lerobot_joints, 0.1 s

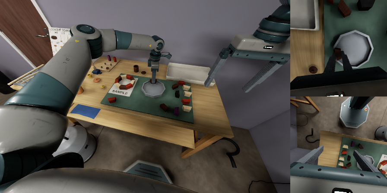R joints 120 49 -91 120 -63 98 -107, 467 -235 266, 0 0 -100, 0 100 0, 128. L joints 100 15 -109 72 -76 77 -27, 711 73 47, 0 0 -100, -99 -17 0, 23. Torso joints 647. Camera 132 15 519, 64 14 -75, 21 -98 0
{"right_j1.pos": 119.6, "right_j2.pos": 49.1, "right_j3.pos": -91.2, "right_j4.pos": 119.9, "right_j5.pos": -62.6, "right_j6.pos": 98.2, "right_j7.pos": -107.3, "right_grip.pos": 100, "left_j1.pos": 99.8, "left_j2.pos": 15.2, "left_j3.pos": -109.2, "left_j4.pos": 72.2, "left_j5.pos": -75.6, "left_j6.pos": 77.3, "left_j7.pos": -26.6, "left_grip.pos": 18, "t1.pos": 647.1}

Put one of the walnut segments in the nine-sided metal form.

{"right_j1.pos": 119.6, "right_j2.pos": 49.1, "right_j3.pos": -91.2, "right_j4.pos": 119.9, "right_j5.pos": -62.6, "right_j6.pos": 98.2, "right_j7.pos": -107.3, "right_grip.pos": 100, "left_j1.pos": 99.7, "left_j2.pos": 15.1, "left_j3.pos": -109.2, "left_j4.pos": 72.0, "left_j5.pos": -75.6, "left_j6.pos": 77.4, "left_j7.pos": -26.8, "left_grip.pos": 30, "t1.pos": 647.1}
